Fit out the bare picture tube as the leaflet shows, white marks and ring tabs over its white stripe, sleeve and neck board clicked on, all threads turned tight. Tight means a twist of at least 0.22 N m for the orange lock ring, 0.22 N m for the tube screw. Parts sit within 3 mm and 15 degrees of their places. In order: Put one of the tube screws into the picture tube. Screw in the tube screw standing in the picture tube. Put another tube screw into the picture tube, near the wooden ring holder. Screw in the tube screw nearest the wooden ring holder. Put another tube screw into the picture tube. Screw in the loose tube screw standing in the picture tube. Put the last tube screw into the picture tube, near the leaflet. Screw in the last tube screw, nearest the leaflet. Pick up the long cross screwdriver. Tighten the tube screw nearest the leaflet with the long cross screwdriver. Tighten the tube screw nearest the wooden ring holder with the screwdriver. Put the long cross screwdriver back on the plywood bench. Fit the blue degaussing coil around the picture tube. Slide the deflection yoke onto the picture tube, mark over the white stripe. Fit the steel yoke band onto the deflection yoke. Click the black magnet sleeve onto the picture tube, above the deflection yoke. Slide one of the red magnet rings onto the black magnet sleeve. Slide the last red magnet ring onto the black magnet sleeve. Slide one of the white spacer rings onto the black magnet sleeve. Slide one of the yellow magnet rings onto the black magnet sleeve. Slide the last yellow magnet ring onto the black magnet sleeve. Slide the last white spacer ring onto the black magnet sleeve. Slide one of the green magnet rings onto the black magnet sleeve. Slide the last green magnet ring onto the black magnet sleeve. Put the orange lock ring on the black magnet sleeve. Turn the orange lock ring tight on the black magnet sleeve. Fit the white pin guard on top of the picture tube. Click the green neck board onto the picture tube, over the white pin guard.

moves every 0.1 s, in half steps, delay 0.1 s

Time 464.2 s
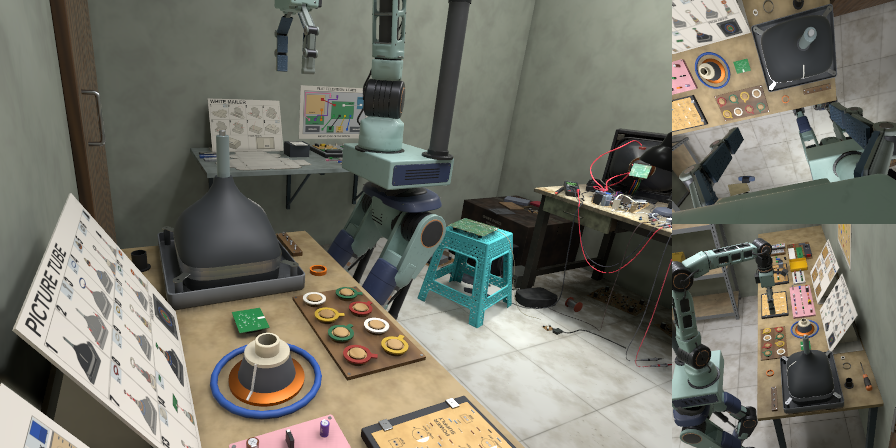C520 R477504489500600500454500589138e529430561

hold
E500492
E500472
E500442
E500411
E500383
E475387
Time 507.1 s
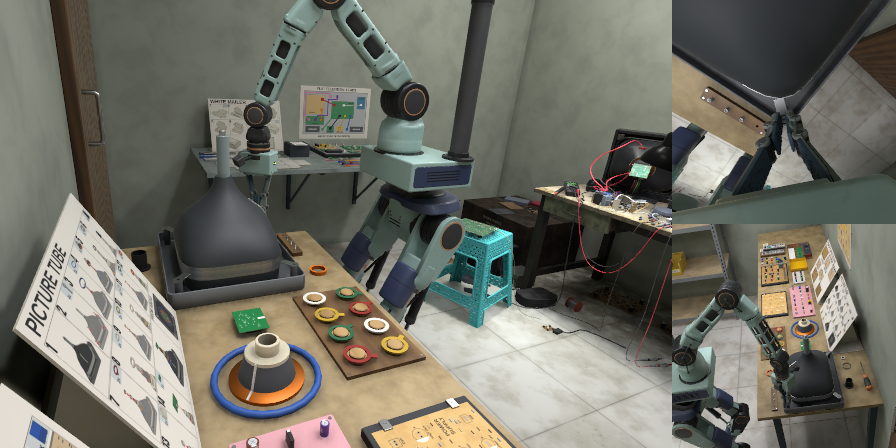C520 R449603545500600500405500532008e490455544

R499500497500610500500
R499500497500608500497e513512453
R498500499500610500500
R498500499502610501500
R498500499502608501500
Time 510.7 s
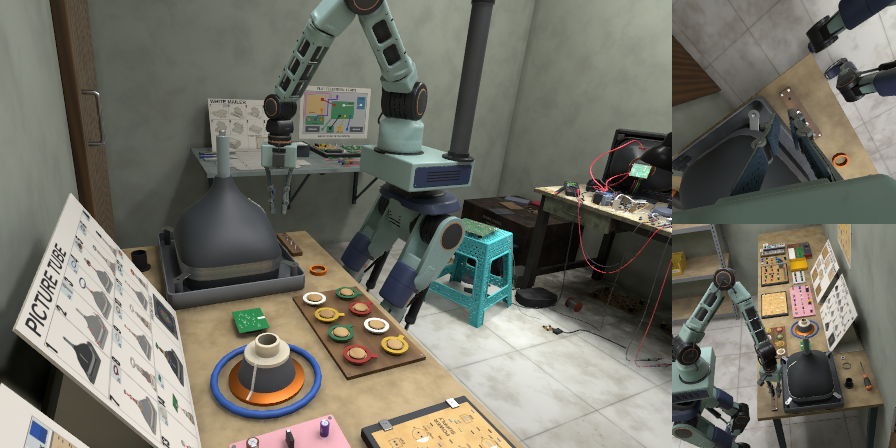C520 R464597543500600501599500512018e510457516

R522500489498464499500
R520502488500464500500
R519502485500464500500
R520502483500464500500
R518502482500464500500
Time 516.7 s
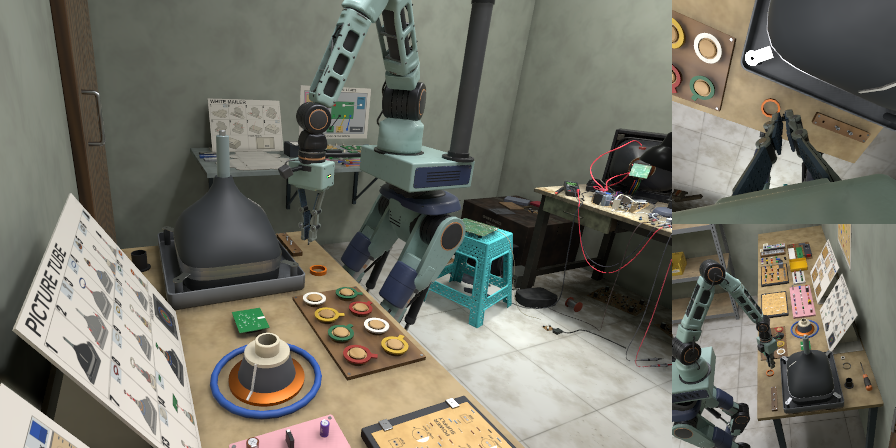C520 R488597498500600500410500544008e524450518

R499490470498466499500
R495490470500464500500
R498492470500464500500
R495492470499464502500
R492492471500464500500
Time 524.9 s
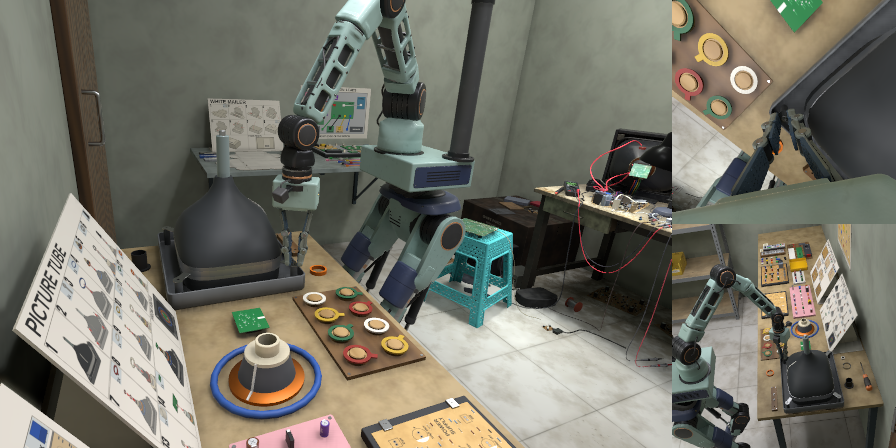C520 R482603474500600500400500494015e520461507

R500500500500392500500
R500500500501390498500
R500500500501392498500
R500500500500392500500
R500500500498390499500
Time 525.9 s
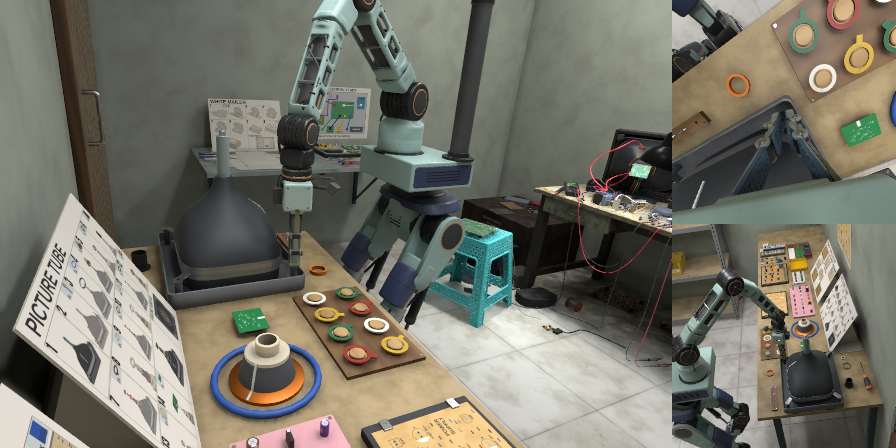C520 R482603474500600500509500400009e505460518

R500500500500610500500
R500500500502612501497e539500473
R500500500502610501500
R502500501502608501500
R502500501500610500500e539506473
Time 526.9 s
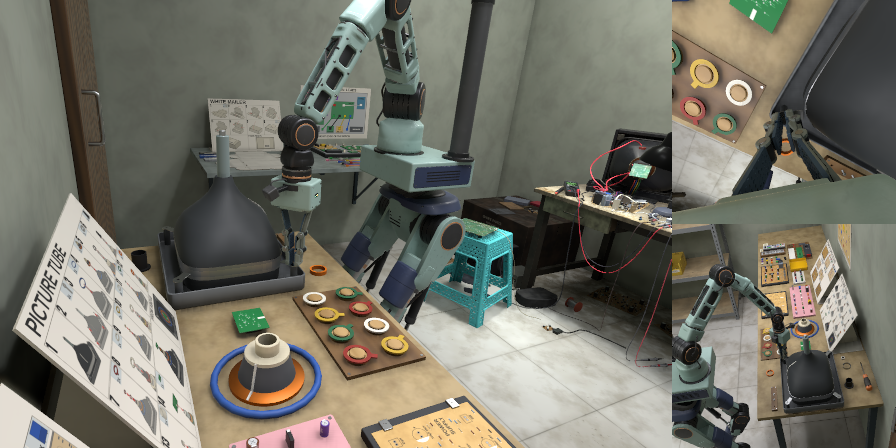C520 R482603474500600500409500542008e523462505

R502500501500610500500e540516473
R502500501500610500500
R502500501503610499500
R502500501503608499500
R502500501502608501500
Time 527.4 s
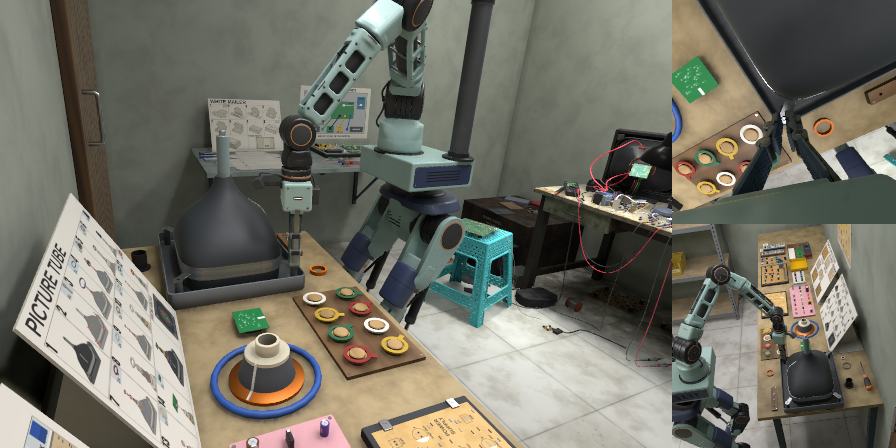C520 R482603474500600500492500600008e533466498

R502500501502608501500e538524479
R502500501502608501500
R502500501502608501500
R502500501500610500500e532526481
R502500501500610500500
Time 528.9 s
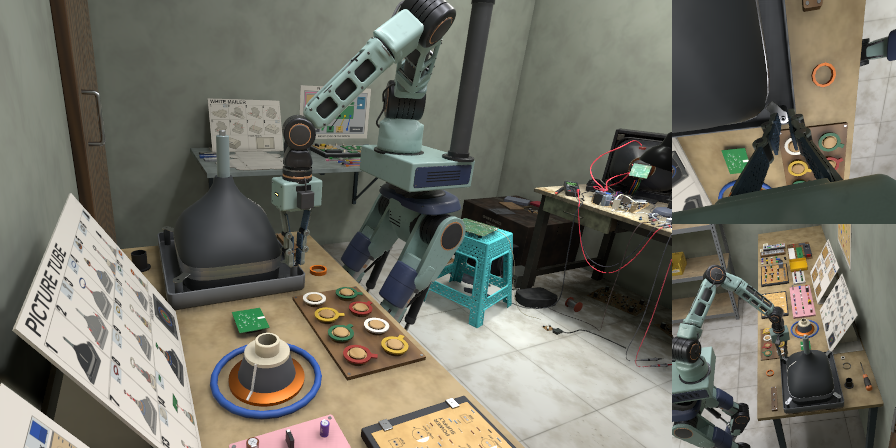C520 R482603474500600500578500562015e543473492

R500500500500390500500
R500500500501390498500
R499500502501392498500
R500500500498390499500e468482519
R500500500498390499500
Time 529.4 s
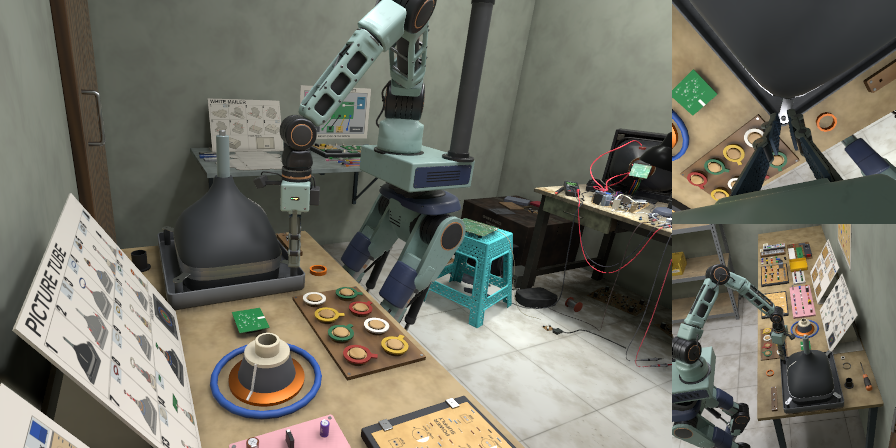C520 R482603474500600500485500599015e534467498

R500500500500390500500
R500500500500392500500
R500500500500392500500
R500500500500392500500
R500500500501392498500
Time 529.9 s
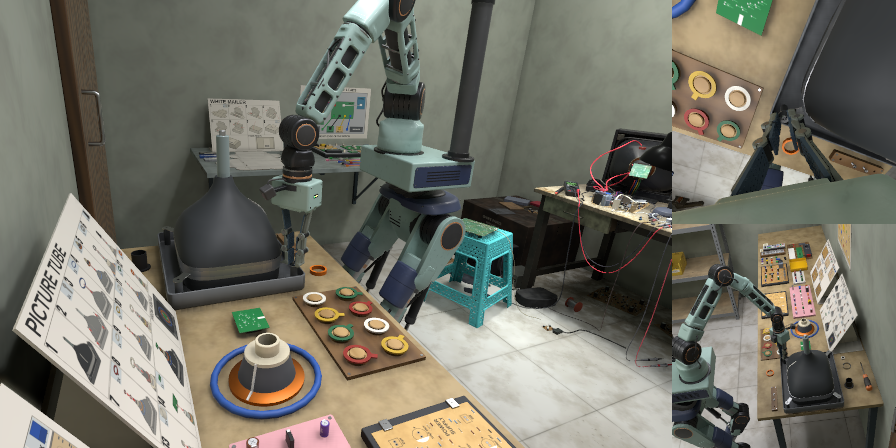C520 R482603474499600500407499536015e525462504

R499500502499392497500e467494521
R498500499498392499500
R500500500500390500500
R500500500500392500500
R500500500500392500500
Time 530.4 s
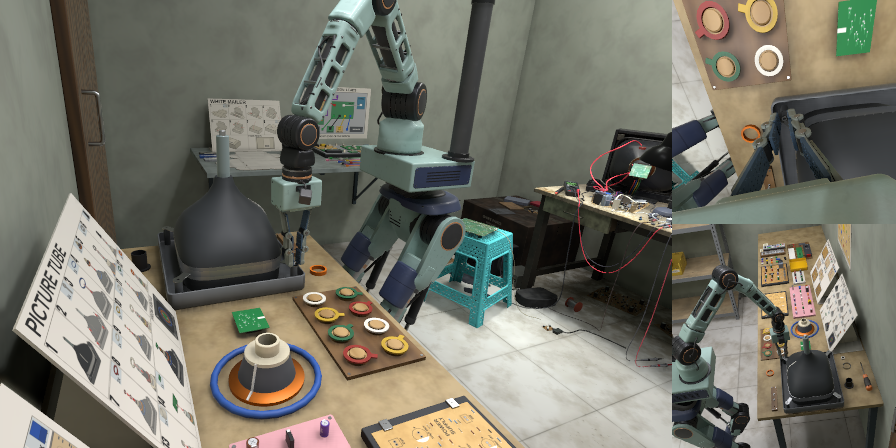C520 R482603474500600500422500437015e516460510

R500500500500392500500
R500500500501390498500
R499500502499392497500e469500522
R499500502498406499491
R500500500500484500500
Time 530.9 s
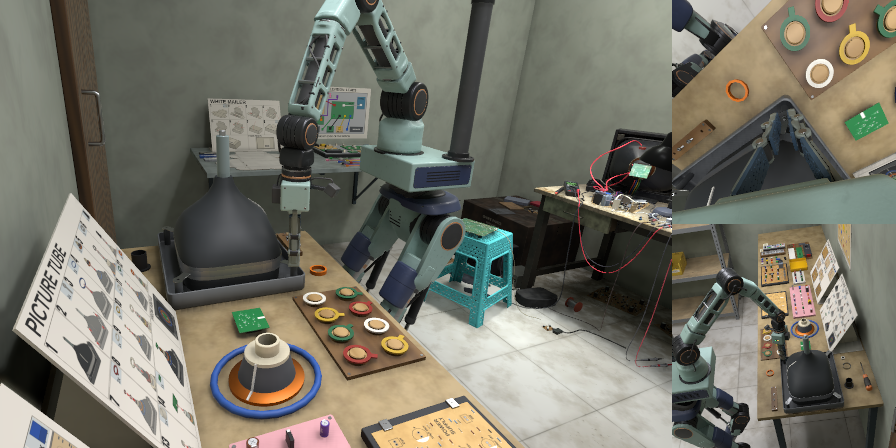C520 R482603474500600500514500401015e506460516

R501500498500566500500
R500500500500604500500
R500500500500612500500
R500500500502610501500
R500500500502610501500
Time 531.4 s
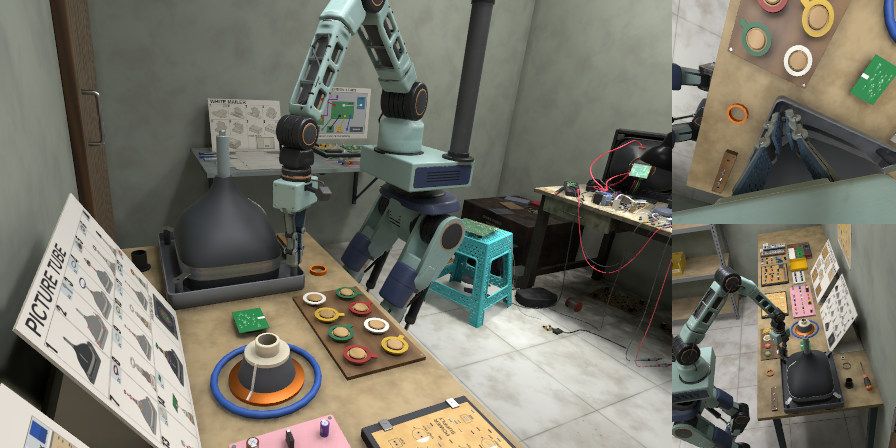C520 R482603474500600500449500414008e510460514

R502500501502610501500e540504473
R502500501502608501500
R502500501502608501500
R502500501500610500500
R502500501500608500500e539510473
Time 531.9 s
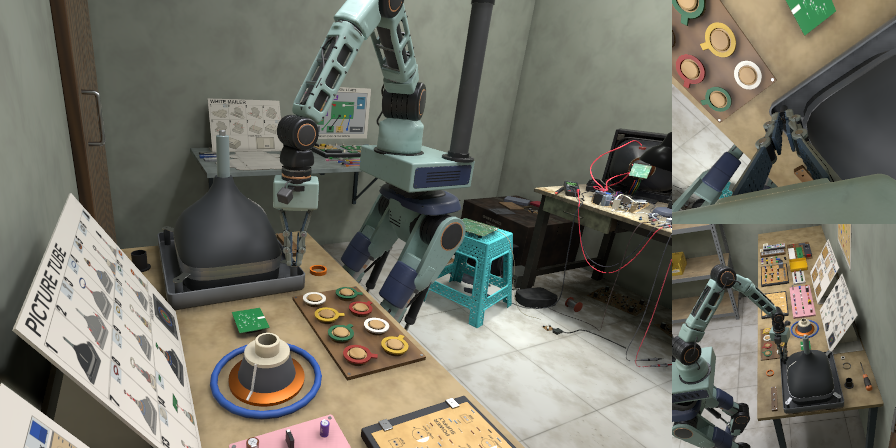C520 R482603474500600500400500502008e520461507

R502500501502608501500
R502500501502608501500
R502500501502608501500
R502500501503610499500
R502500501500610500500
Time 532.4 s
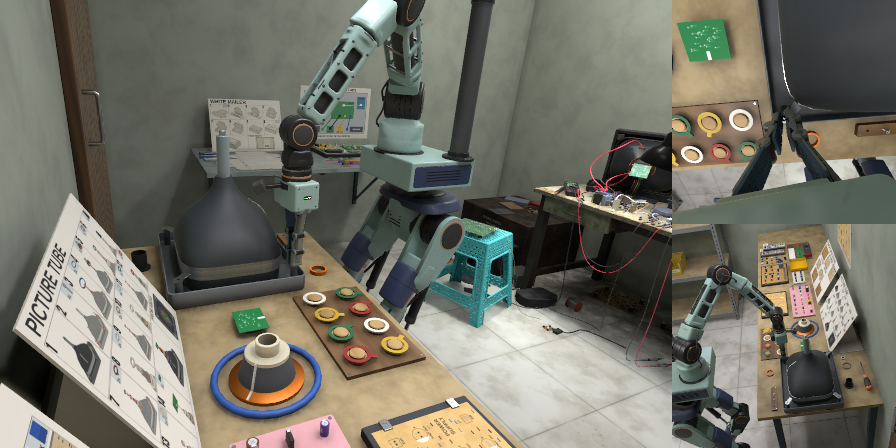C520 R482603474500600500451500587008e530464501

R502500501500610500500e539522477
R502500501502608501500
R502500501502608501500
R502500501500606500500
R502500501500608500500e532526481
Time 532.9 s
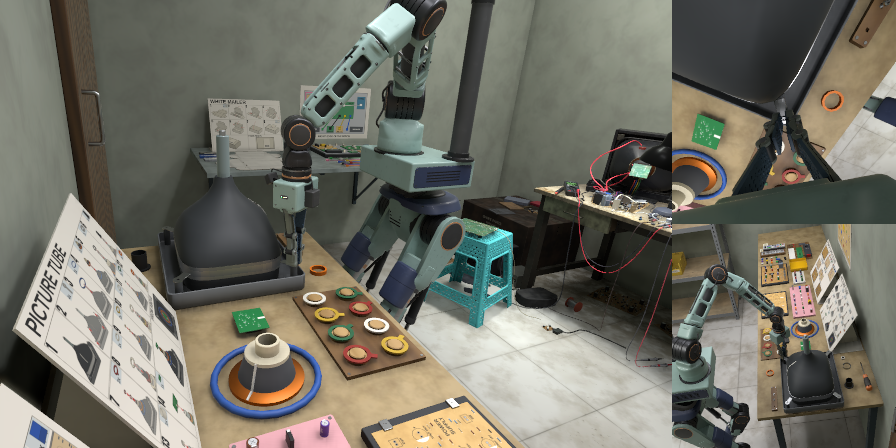C520 R482603474500600500551500586008e539470495

R502500501502610501500
R502500501502610501500
R502500501500600500500
R500500500500562500500e517518488
R500500500501522498500
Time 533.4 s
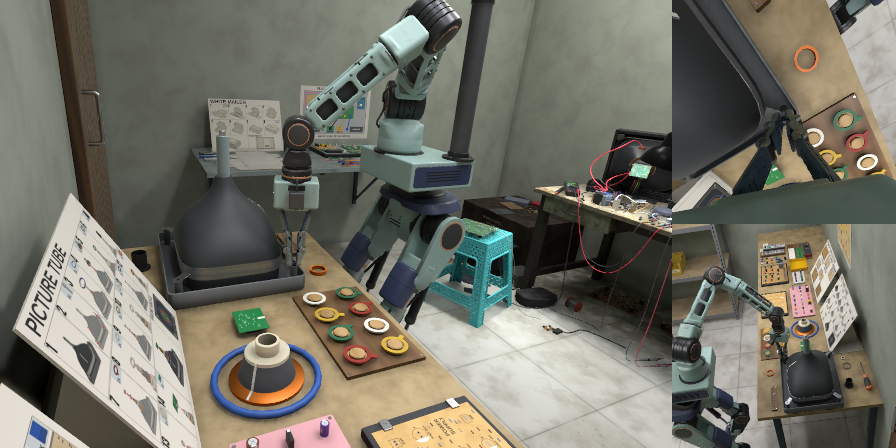C520 R482603474500600500600500505008e547476490

hold
hold
R502500501500452500507
R502500501500406500500
R500500500500392500500
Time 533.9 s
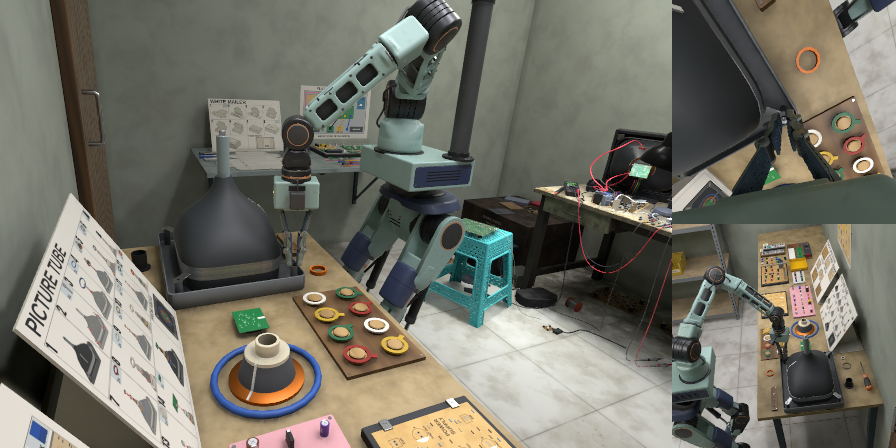C520 R482603474500600500597500525014e546476490

R498500499500390500500e474478516
R500500500498392499500
R500500500498390499500
R500500500500390500500e470478519
R500500500500390500500
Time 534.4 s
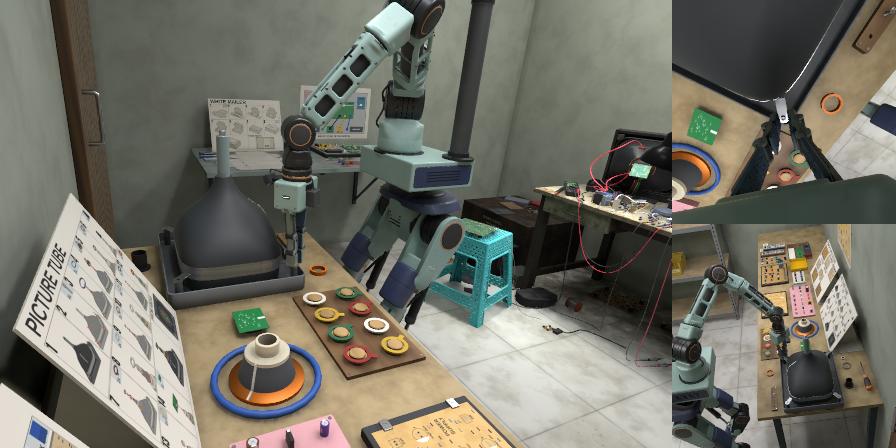C520 R482603474500600500526500597015e538469495

R500500500498392499500
R500500500499390497500e465484520
R500500500501390498500
R500500500500392500500
R497500501498392499500
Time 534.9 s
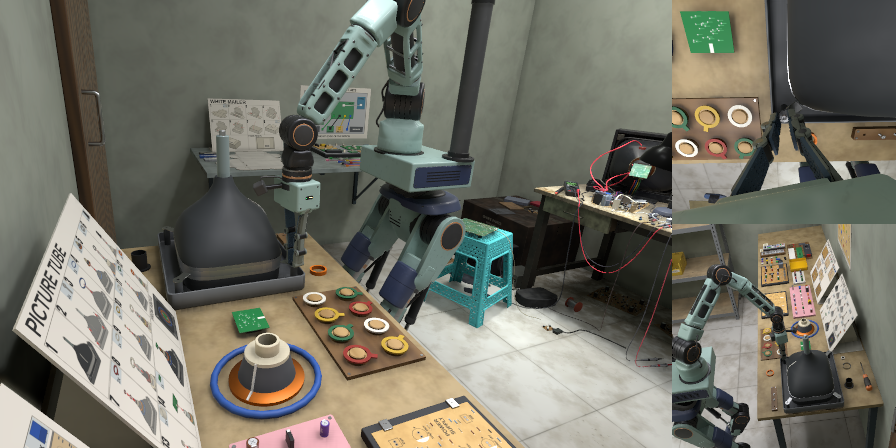C520 R482603474500600500429500570015e529464501

R500500500500392500500
R501500498500392500500
R500500500500392500500e469492520
R497500501498392499500
R500500500501392498500
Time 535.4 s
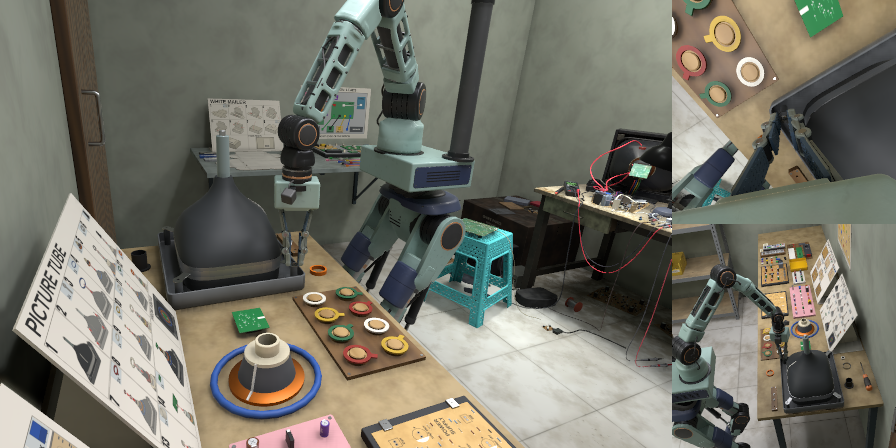C520 R482603474500600500403500475015e520461507

R500500500501390498500
R500500500500392500500e469498520
R500500500498392499500
R500500500498392499500
R499500502500392500500e469500522
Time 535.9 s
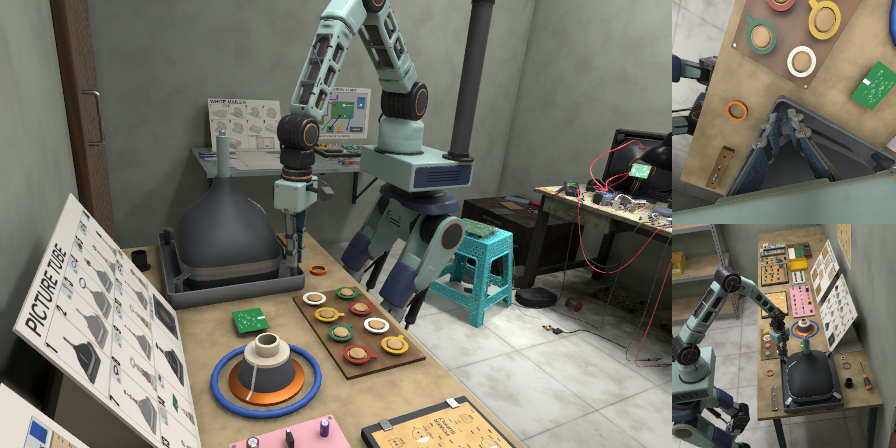C520 R482603474500600500474500403015e510460514

R500500500500406500491
R503500499500484500500
R500500500500568500500
R502500501500604500500e534500477
R502500501500610500500
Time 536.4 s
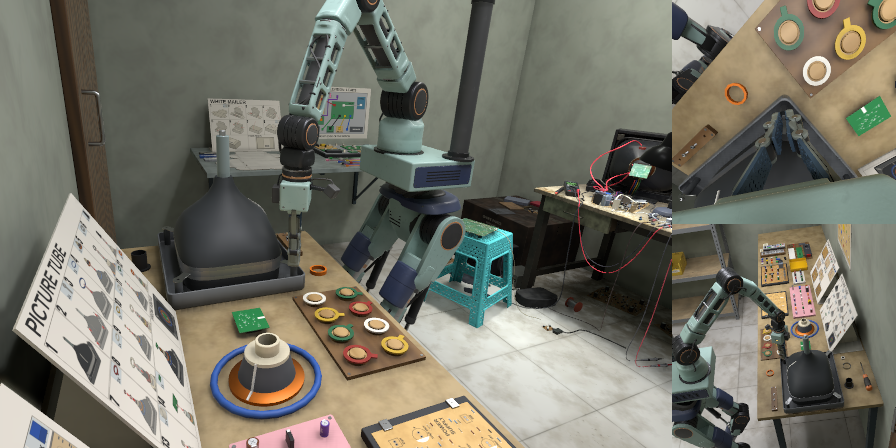C520 R482603474500600500488500401008e507460516

R502500501500610500500
R502500501500610500500
R502500501502610501500e539504473
R502500501503608499500
R502500501500608500500e539508473
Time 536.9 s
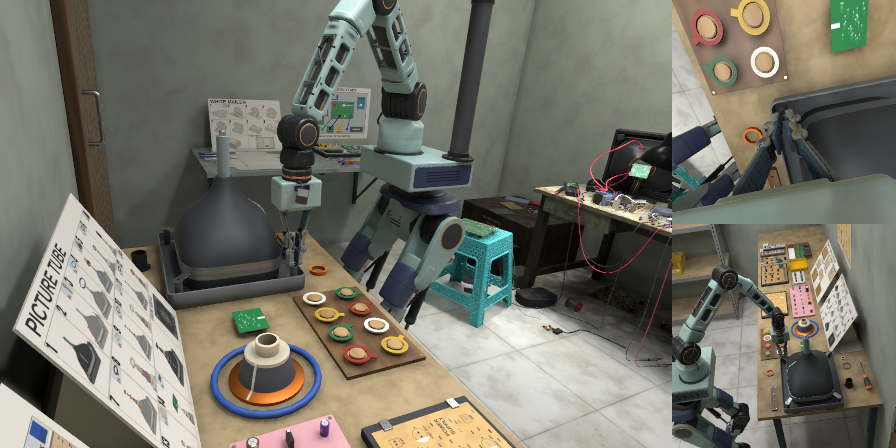C520 R482603474500600500408500461008e516460510

R502500501500608500500
R502500501502608501500
R502500501503608499500
R502500501502610501500
R502500501502608501500
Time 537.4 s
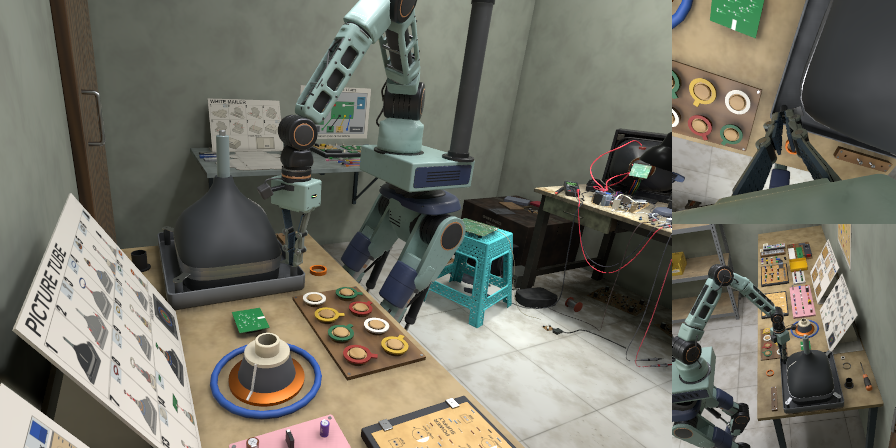C520 R482603474500600500420500561008e526463503

R502500501500608500500e540520475
R500500500500608500500
R500500500502608501500
R500500500502608501500
R502500501502608501500
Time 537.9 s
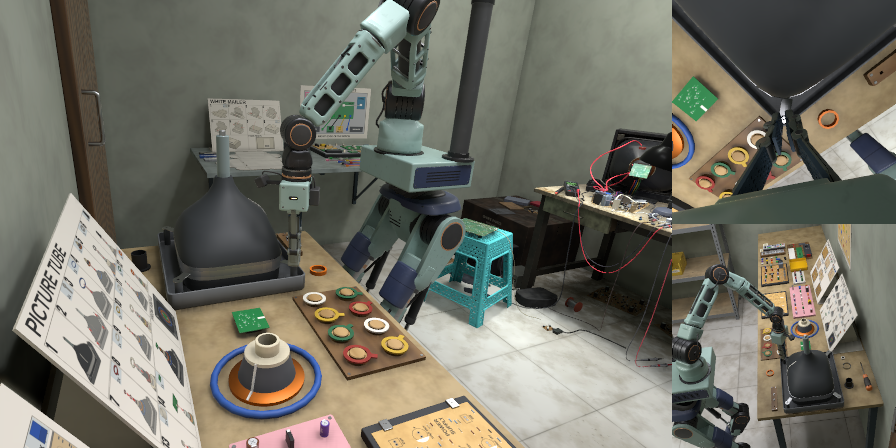C520 R482603474500600500513500599008e536468497

R502500501500608500500e536526478
R502500501500608500500
R502500501502608501500
R502500501502608501500
R502500501502602501500e528528485
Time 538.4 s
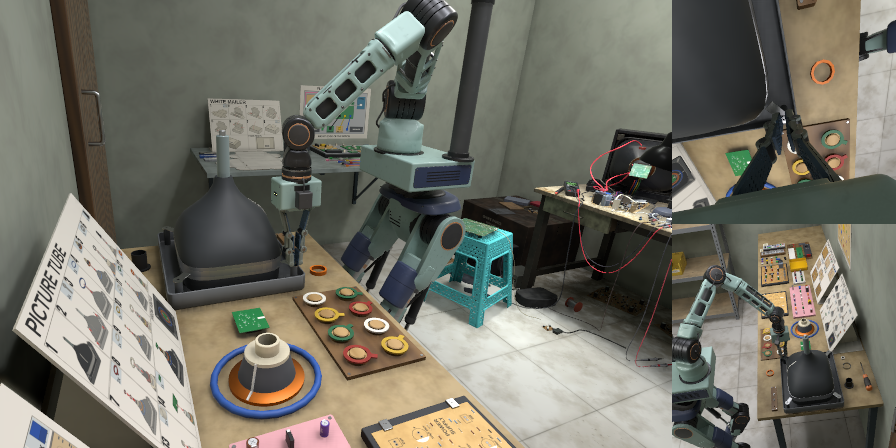C520 R482603474500600500592500539008e544474492

R502500501500562500500
R502500501500522500500
hold
hold
R502500501501452498507
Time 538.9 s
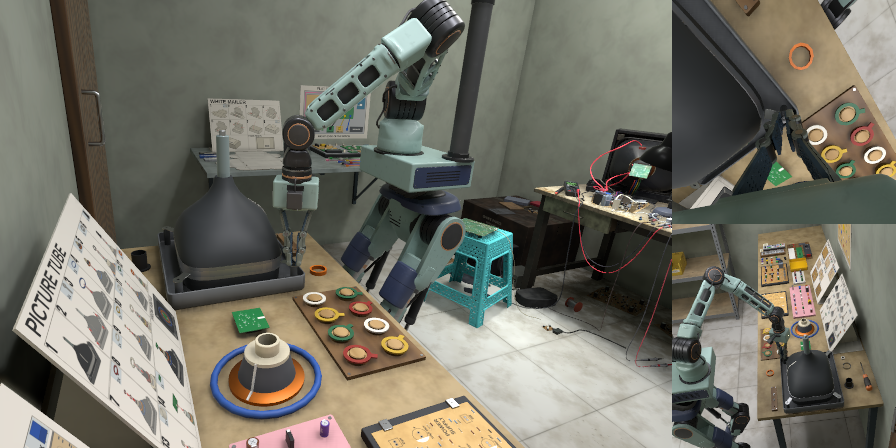C520 R482603474500600500600500501008e548478490

R502500501501406498500e477480511
R502500501500390500500
R498502499500390500500
R498500499500390500500e469478516
R498500499498390499500
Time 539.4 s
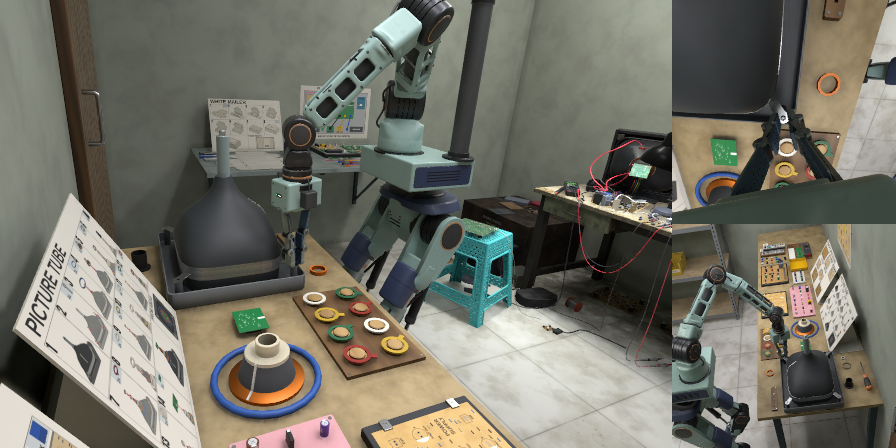C520 R482603474500600500564500577015e542472493

R502500501498390499500
R499500502500390500500e468480519
R500500500500390500500
R500500500501392498500
R498500499501390498500
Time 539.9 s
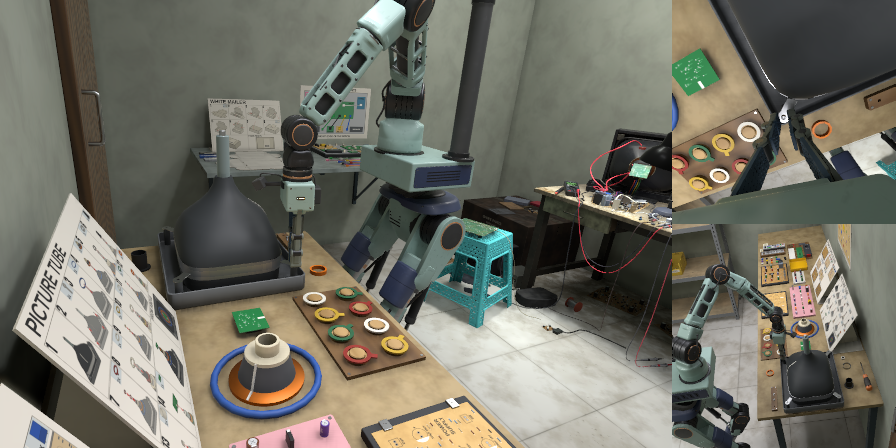C520 R482603474500600500464500593015e534466498

R498500499498392499500e467486521
R498500499498392499500
R502500501500390500500
R500500500500392500500
R500500500500390500500
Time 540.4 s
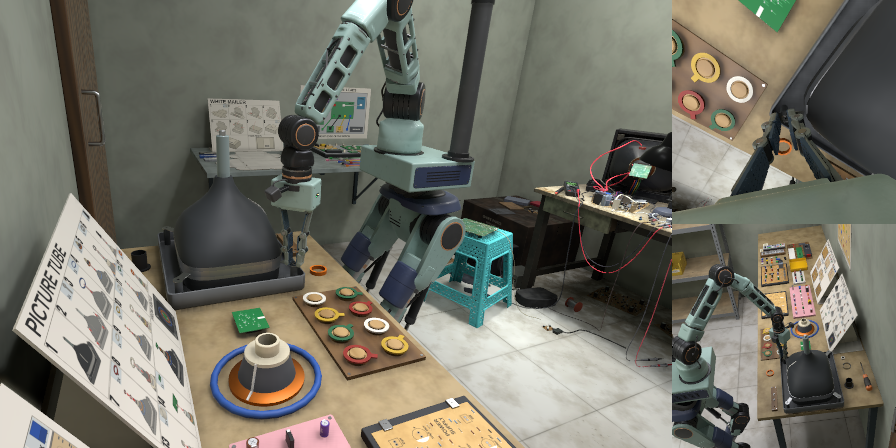C520 R482603474500600500401500516015e524462504

R498500499498390499500
R500500500501392498500e469494520
R499500502500392500500
R500500500500392500500
R499500502500390500500
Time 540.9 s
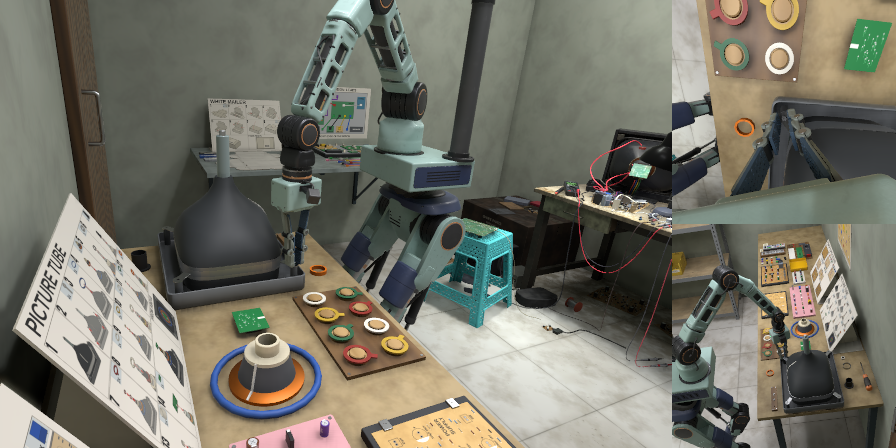C520 R482603474499600500437500422015e515460511

R500500500499392497500e469500522
R500500500499392497500
R500500500500408500492
R500500500500484500500
R502500501500568500500
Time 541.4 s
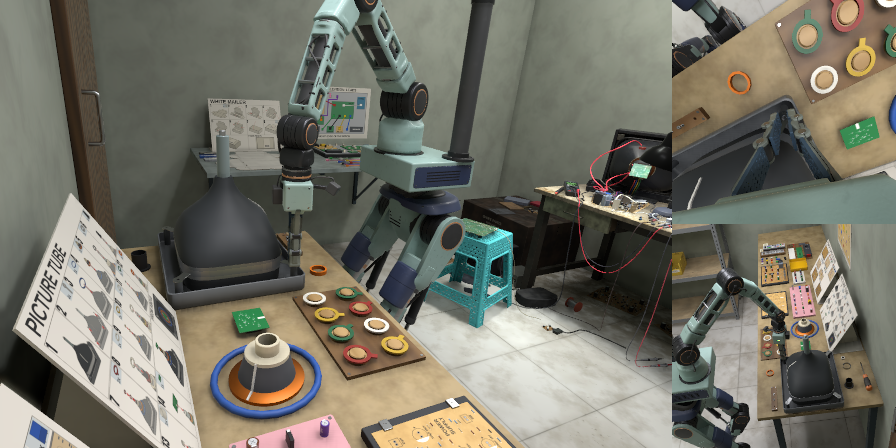C520 R482603474500600500522500402010e506460517

R502500501500604500500
R502500501500610500500
R502500501502608501497
R502500501502610501500e540504469
R502500501502610501500
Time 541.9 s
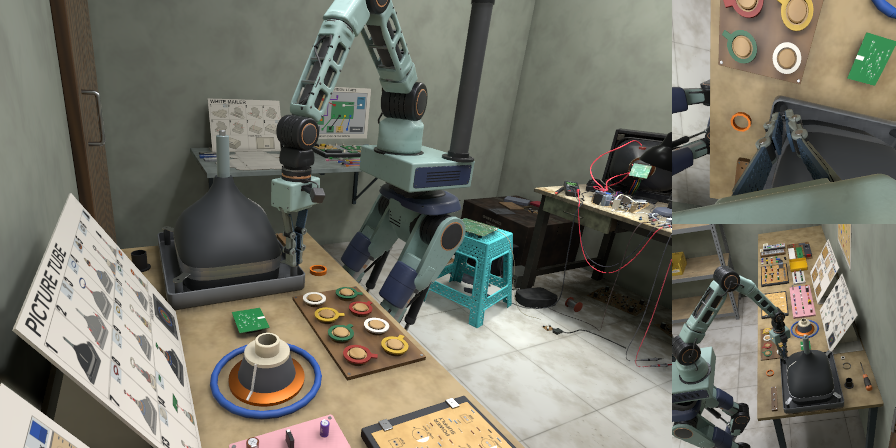C520 R482603474500600500432500427007e513460512

R502500501500610500500
R502500501500608500500
R500500500502608501500e540512473
R500500500503608499500
R500500500500608500500
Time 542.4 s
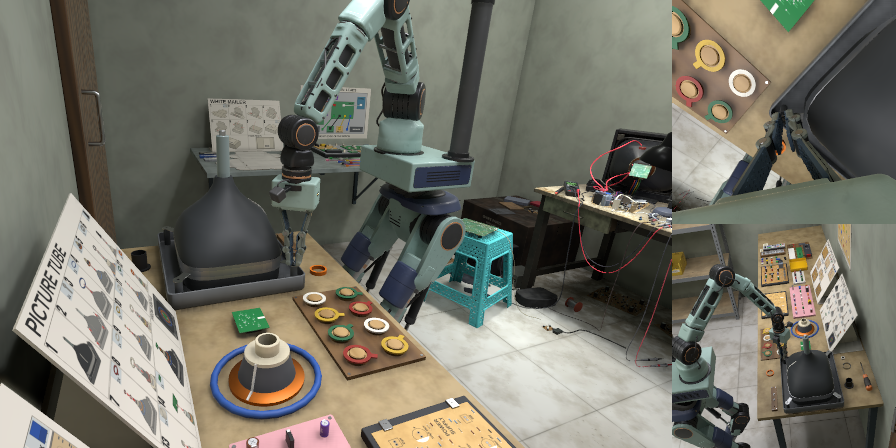C520 R482603474500600500403500522007e522462505

R500500500502608501500e540514473
R500500500502608501500
R500500500502608501500
R500500500500610500500
R500500500500608500500e539522477
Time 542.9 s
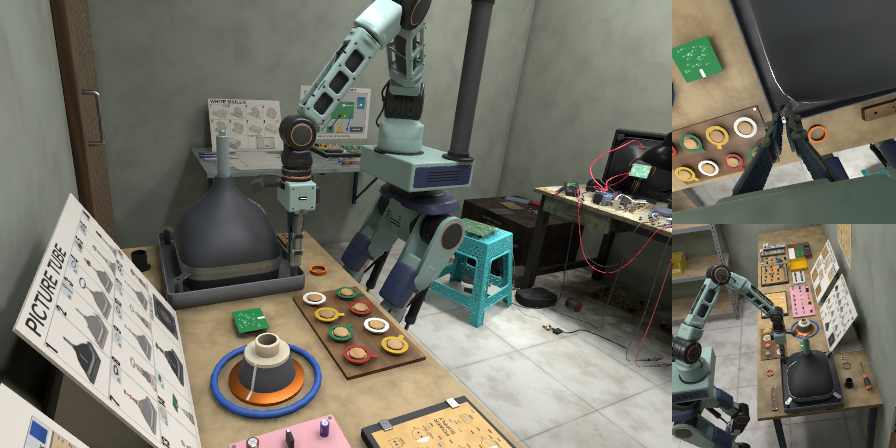C520 R482603474500600500471500596007e532466499

R500500500502608501500
R500500500502610501500
R500500500502610501500
R500500500502608501500
R500500500502608501500e535528480
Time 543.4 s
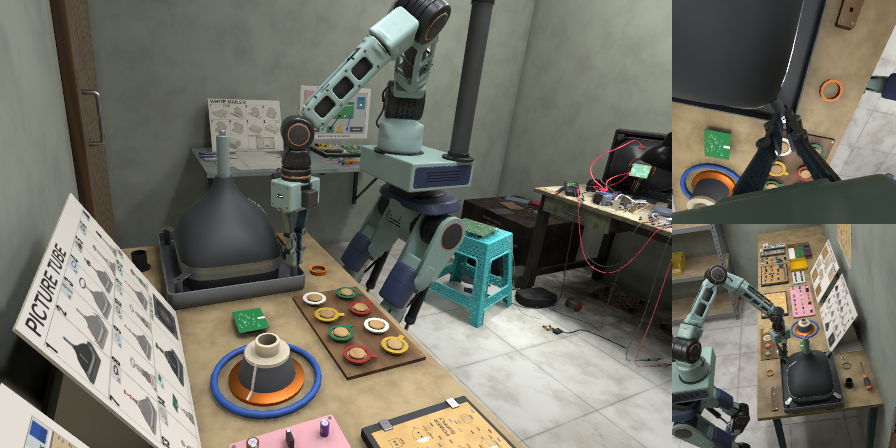C520 R482603474501600500568500573007e541472493

R502500501502610501500
R502500501502602501500
R502500501502564501500
hold
R502500501500502500500
